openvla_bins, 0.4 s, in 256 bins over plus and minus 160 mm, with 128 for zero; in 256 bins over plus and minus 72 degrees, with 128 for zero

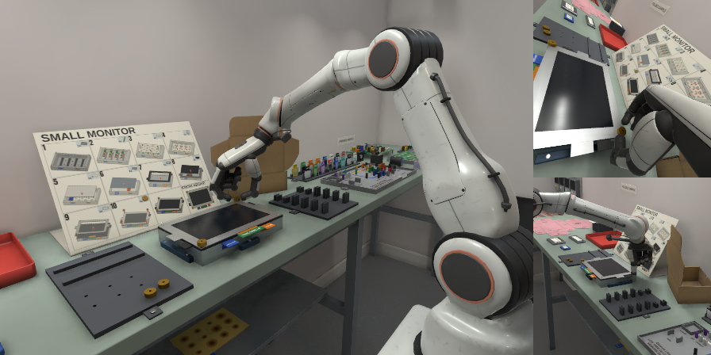R -91 70 931, -3 97 25, -98 2 -21, 11, tips 24 43 155, 25 90 157, 9 61 105, -14 57 94, -30 55 84. Base. Camera 339, -2 -97 -25

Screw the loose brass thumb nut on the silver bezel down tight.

128 128 128 127 100 121 11 128 127 128 129 123 128 128 128 128 128 128 128 128 128 128 128 128 128
